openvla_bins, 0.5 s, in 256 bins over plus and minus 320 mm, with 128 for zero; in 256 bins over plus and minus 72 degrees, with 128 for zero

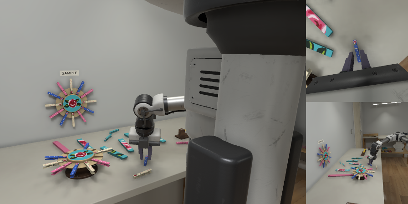R -28 208 819, 1 87 50, 100 4 -8, 20. Base. Camera 398, 2 -98 -20

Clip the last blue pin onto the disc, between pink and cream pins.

128 133 129 128 128 128 1 128 128 128
